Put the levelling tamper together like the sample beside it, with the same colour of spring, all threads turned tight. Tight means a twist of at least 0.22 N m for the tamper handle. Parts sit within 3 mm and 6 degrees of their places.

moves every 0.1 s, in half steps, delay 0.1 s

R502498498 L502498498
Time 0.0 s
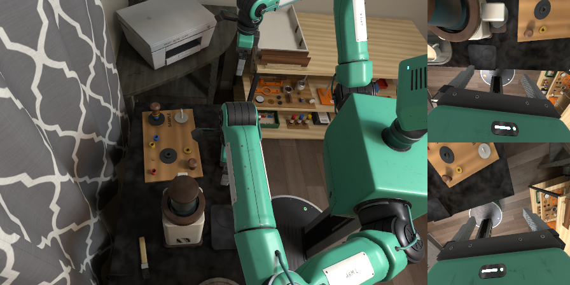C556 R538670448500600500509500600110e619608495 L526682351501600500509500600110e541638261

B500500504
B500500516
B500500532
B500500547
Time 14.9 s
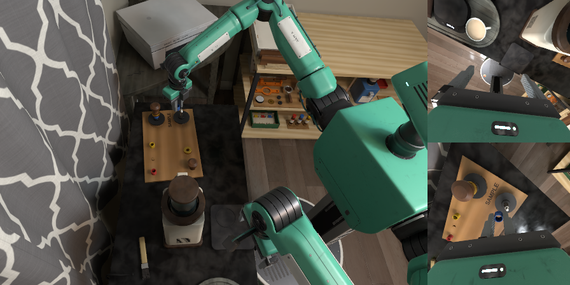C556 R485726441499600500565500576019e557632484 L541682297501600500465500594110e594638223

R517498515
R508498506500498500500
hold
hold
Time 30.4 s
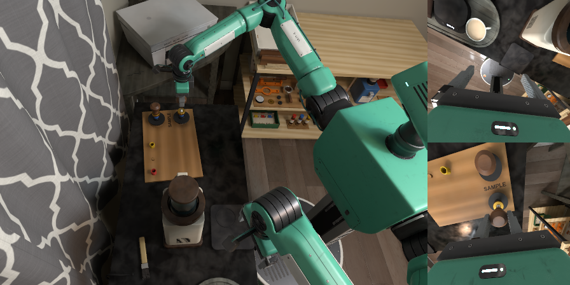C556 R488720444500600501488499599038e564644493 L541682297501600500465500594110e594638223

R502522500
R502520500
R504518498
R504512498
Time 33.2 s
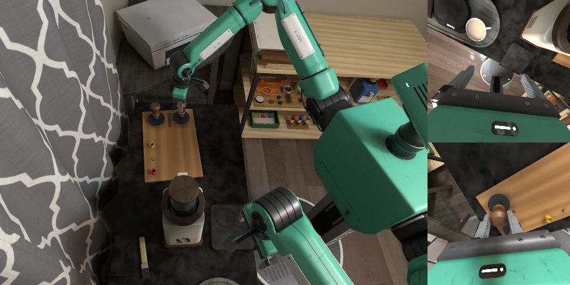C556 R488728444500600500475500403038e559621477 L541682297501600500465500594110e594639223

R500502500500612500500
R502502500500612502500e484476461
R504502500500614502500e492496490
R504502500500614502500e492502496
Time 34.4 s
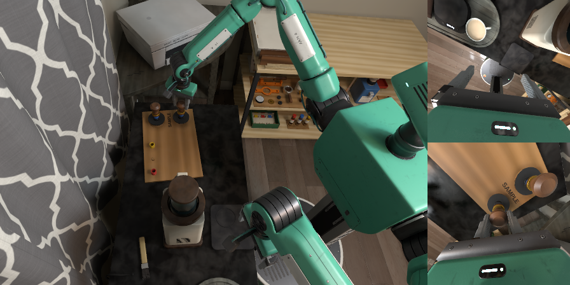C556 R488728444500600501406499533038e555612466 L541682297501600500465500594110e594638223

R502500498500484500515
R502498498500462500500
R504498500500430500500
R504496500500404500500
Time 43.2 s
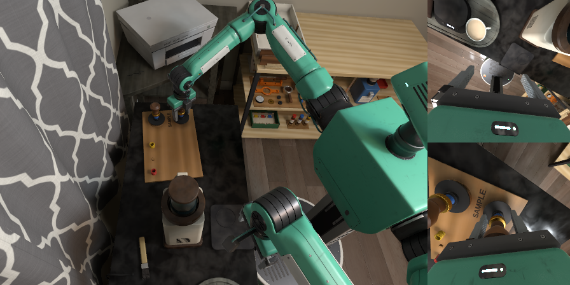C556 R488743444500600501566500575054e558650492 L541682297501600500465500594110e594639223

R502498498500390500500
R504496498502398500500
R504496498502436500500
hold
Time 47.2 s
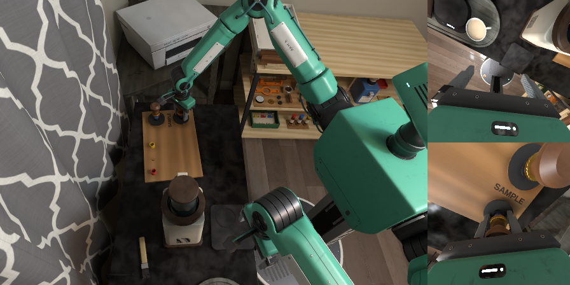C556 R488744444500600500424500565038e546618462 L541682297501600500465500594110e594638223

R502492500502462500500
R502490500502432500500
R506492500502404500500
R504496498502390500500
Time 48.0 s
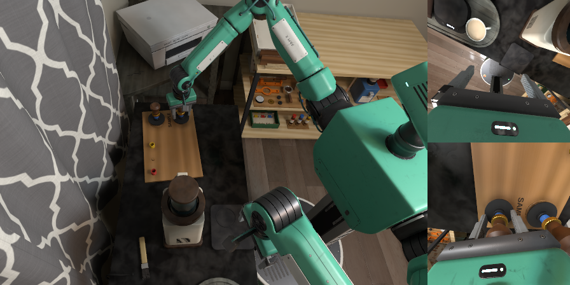C556 R488743444500600500412500452054e552627476 L541682297501600500465500594110e594638223

R504498498502388500500
R504498500502388500500
R502498500500390498500
R502498500500390498500
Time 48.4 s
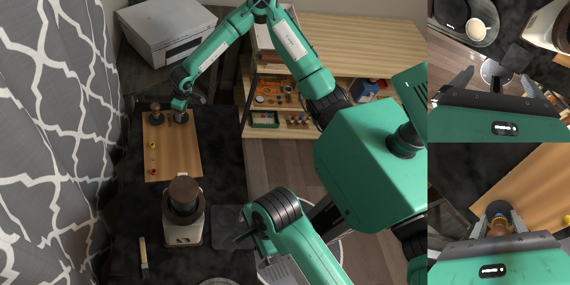C556 R488743444500600501477501403054e554634482 L541682297501600500465500594110e594638223

R504500498500388500500
R504498498500388500500
R504498500500388500500
R502498500500388500500
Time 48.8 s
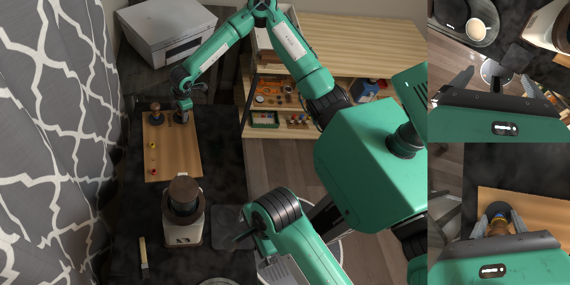C556 R488743444500600501557501418054e556641487 L541682297501600500465500594110e594638223

R502500500502388500500
R502498498502388500500
R504498498500388498500e502520508
R504498498500388498500
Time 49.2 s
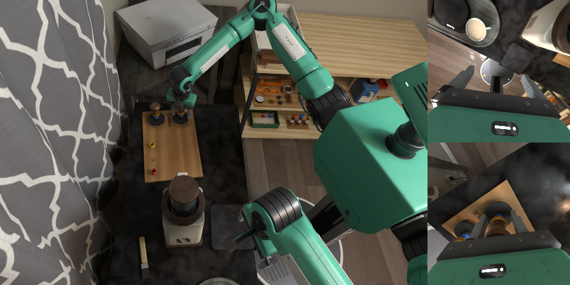C556 R488743444500600501599501488054e557645489 L541682297501600500465500594110e594638223

R502498500502388500500
R502498500502388500500
R504496498500388498500
R504496498500390498500
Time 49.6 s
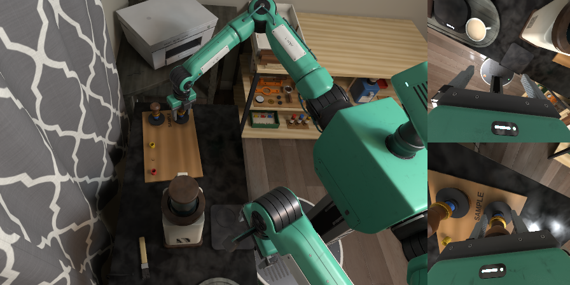C556 R488744444499600501576500565054e558649491 L541682297501600500465500594110e594638223

R504498500500396500500e500514504
R502498500500434500500
hold
hold
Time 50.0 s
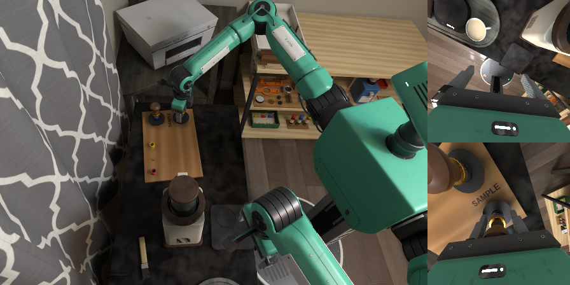C556 R488744444500600500525500597054e559651492 L541682297501600500465500594110e594638223

R504498498500500500500
hold
hold
R502506500500516500475
R502514500500538500500
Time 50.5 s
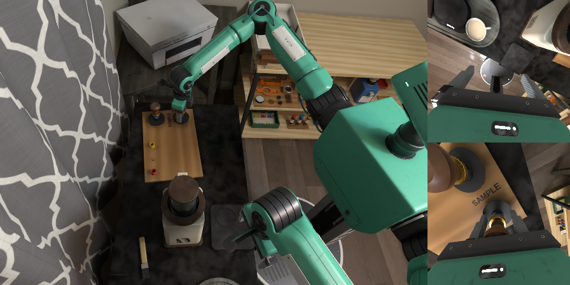C556 R488744444500600500526500596054e559651492 L541682297501600500465500594110e594638223

R504512500500570500500
R504514502500596500500e488494489
R504514502500610500500e492492492
R504514502500614500500e492490492
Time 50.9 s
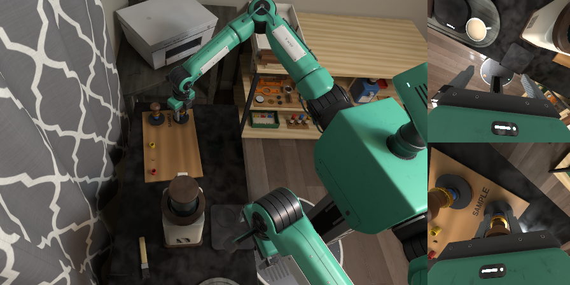C556 R488744443500600501574500568038e558649491 L541682297501600500465500594110e594638223

R504514502500614502500e492490492
R506514502500614502500e492490492
R506512502500614502500
R506512502500614502500
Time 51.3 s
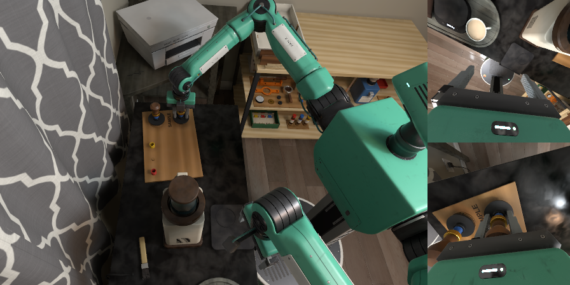C556 R487744443500600501599500490038e557647489 L541682297501600500465500594110e594638223

R506512502500612502500
R506512502500612502500
R506512502500614502500
R506512502500614500500
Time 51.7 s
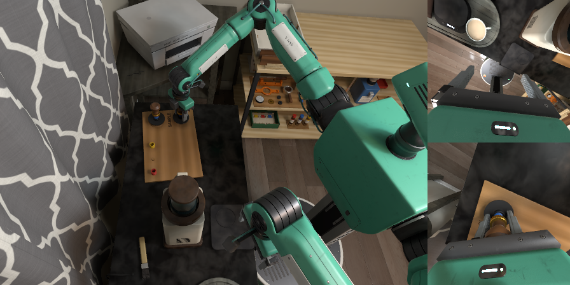C556 R487744443500600500560500420038e556643487 L541682297501600500465500594110e594638223

R508512502502614500500
R508512502502614502500
R508512502500614502500
R508512500500612500500
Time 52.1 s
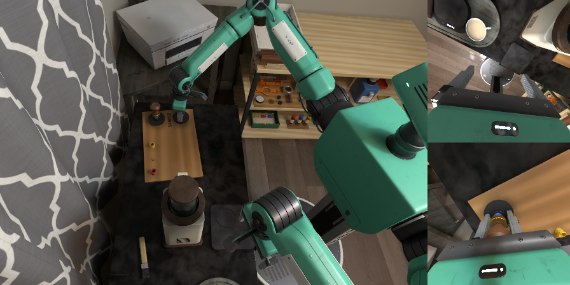C556 R487744444500600500480500402038e554637484 L541682297501600500465500594110e594638223

R508512500500612500500
R506512500500614502500e481476469
R506512500500614502500e480474465
R506512498500614502500e478470459
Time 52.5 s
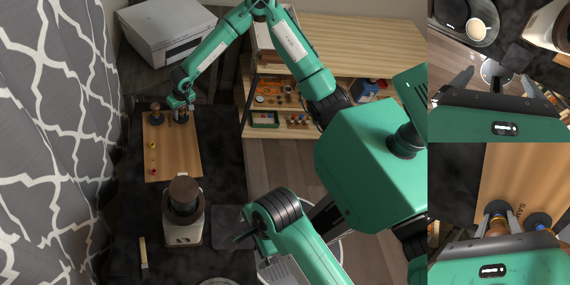C556 R487744444500600500414500449038e552631478 L541682297501600500465500594110e594638223

R506512498500614502500e476470455
R504510498500612502500
R504510498500612500500
R504510500500606502500
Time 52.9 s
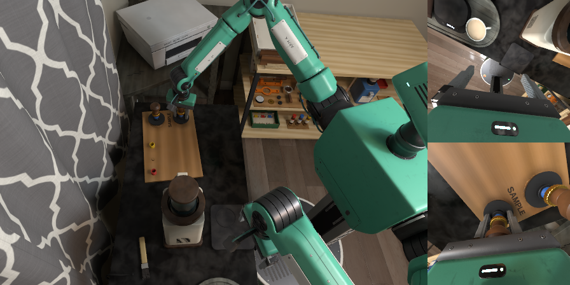C556 R488744444500600500404500529038e549624470 L541682297501600500465500594110e594638223

R504510500502568502500
hold
hold
hold
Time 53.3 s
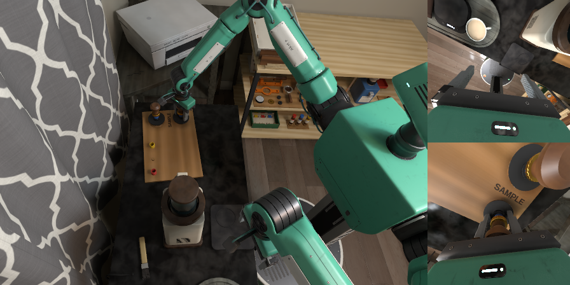C556 R488744444500600500423500564038e546619463 L541682297501600500465500594110e594638223

R502500500502486500516
R502492500502464500500
R504492500502432502500
R506494498502404502500
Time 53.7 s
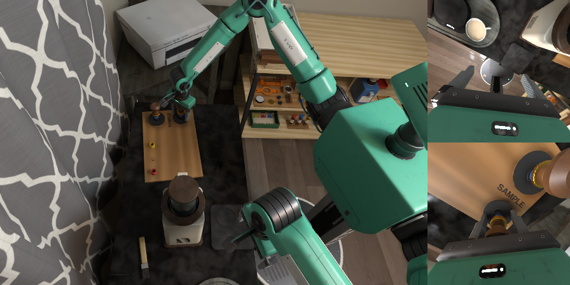C556 R488744444500600500413500549054e547620465 L541682297501600500465500594110e594638223

R504494498502392500500e514540549
R502496500502390498500
R502500500500390498500
R502500500500390500500
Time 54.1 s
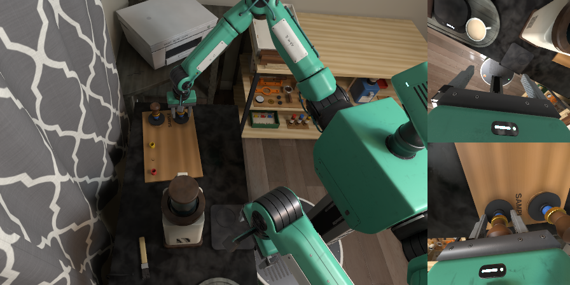C556 R488743444500600501404500471054e551627475 L541682297501600500465500594110e594638223

R502498498500390500500
R504496498500390500500
R504498500502390500500
R502498500502390500500
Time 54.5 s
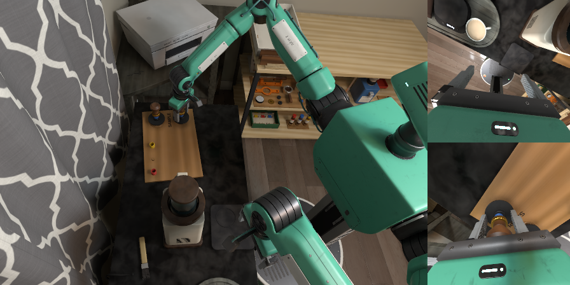C556 R488743444500600500456500410054e554634482 L541682297501600500465500594110e594638223

R502498498500390500500
R504498498500390498500
R504498500500390498500
R502498500500390500500
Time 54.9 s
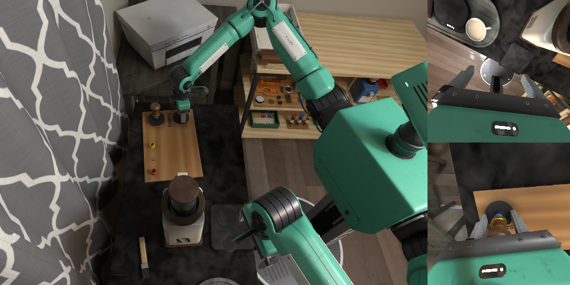C556 R488743444500600501537501407054e556640486 L541682297501600500465500594110e594638223

R502500500500390500500
R504498498500388500500
R504498498502388500500
R502498498502390500500
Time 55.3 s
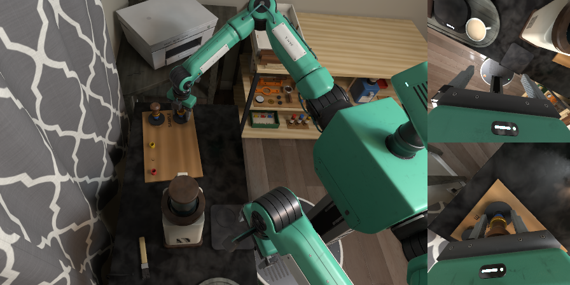C556 R488744444500600501593500464054e557645489 L541682297501600500465500594110e594638223

R502498500500390498500
R502498500500390498500
R504498500500390500500
R504498498500388500500e500516504
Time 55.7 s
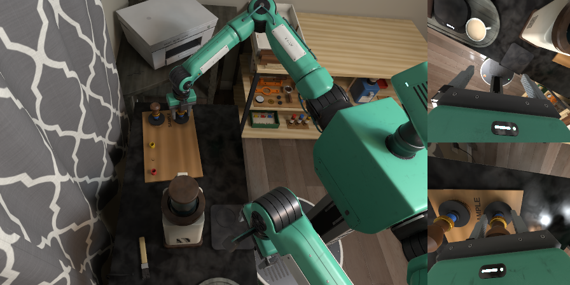C556 R488744444500600501590500544054e558648491 L541682297501600500465500594110e594638223

R504498498502388500500
R504498500502390498500
R502496498500390498500
R502496498500396500500
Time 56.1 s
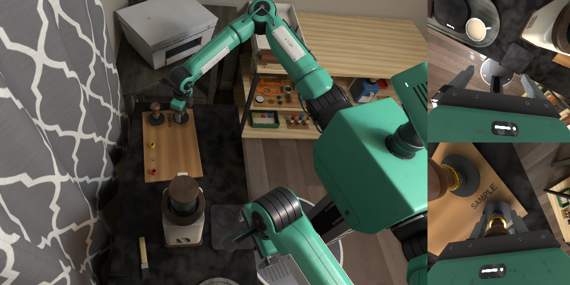C556 R488744444500600501528499596054e559651492 L541682297501600500465500594110e594639223

R502498500500436500500
R504498500500478500500
hold
hold
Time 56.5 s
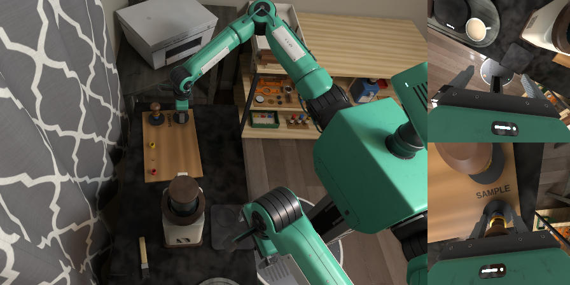C556 R488744444500600500489500599054e559652492 L541682297501600500465500594110e594639223

R502498500502502500460
R502510500500516500460
R502520498500534500460
R504522500500560500490
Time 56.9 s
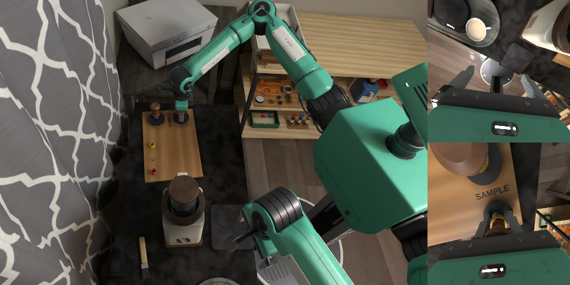C556 R488744444499600501497499600038e558652492 L541682297500600500465500594110e594638223

R504524502500582500490
R504526502500594500490
R504526502500596500500
R504528504500594500500
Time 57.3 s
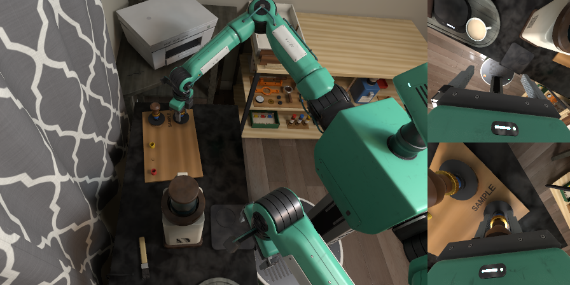C556 R488744443499600501554500584038e557649490 L542682297500600500465500594110e594639223

R506528504500594500500
R506528504500594500500
R506528504500594500500
R506528504500596502500
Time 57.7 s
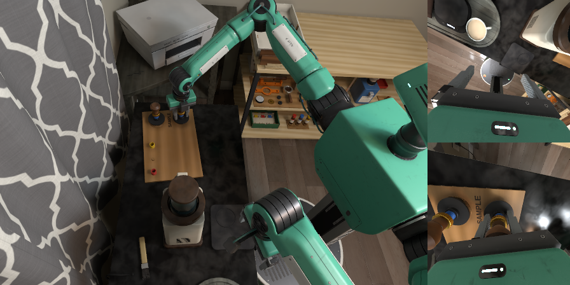C556 R488744443500600501595500531038e556646489 L542682297500600500465500594110e594639223

R506528504500596502500
R506526504500596502500
R506528504500594502500
R506528504500594502500
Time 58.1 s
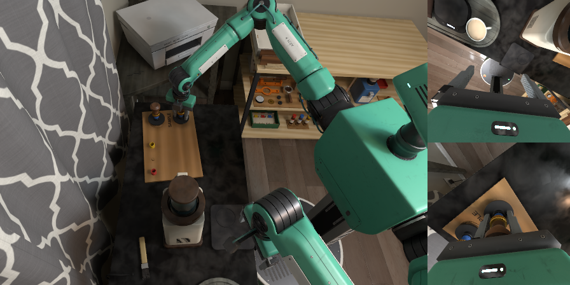C556 R487744443500600500593500462038e555642486 L541682297500600500465500594110e594639223

R506528504502596502500
R508528504502596500500
R508528504500594500500
R508528504502594500500
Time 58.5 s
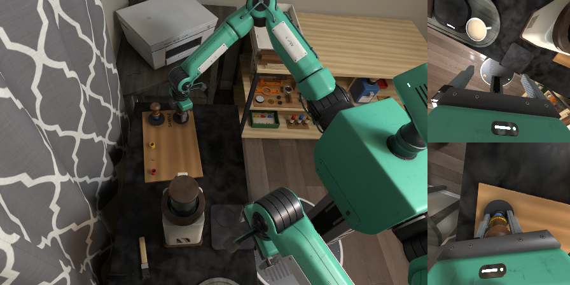C556 R487744443500600500547500412038e554638484 L542682297500600500465500594110e594639223

R508528504502594500500
R508528502500596500500
R508528502502596500500
R508528502500594500500
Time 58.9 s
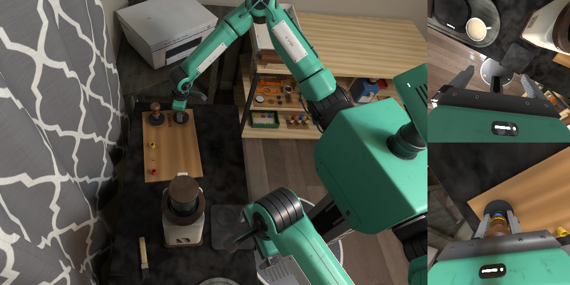C556 R487744444500600500479500402038e552633479 L542682297500600500465500594110e594639223

R508528500500594502500
R508528500500596500500
R508528500500596500500
R508526500500594502500
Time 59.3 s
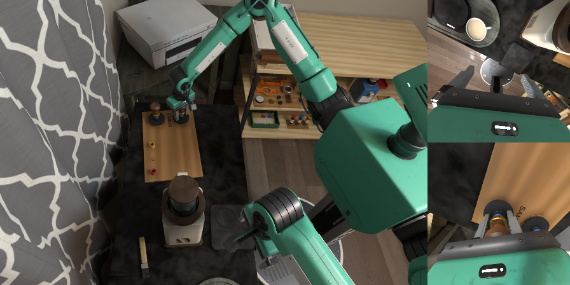C556 R487745444500600500421500438038e549627473 L542682297500600500465500594110e594639223

R506528500500586502500
R506528500500576502500
R504528500500560500500
R504526502502544500500
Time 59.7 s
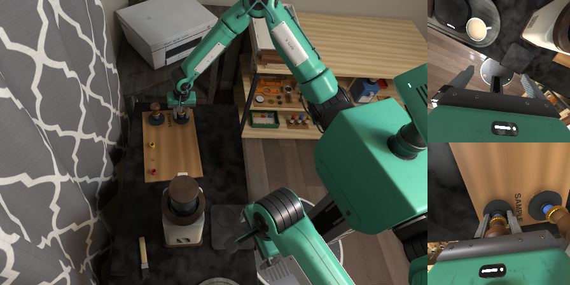C556 R488745444499600500400499491038e547621466 L542682297500600500465500594110e594639223

R502528502502530500500
R502528504500520500500
R502528504500514500500
hold
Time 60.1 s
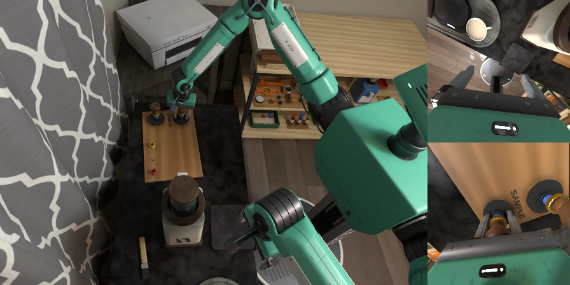C556 R488745443500600500400500509038e546619462 L542682297500600500465500594110e594639223

hold
R500496504500502500524
R502488504
R504472502e516490509
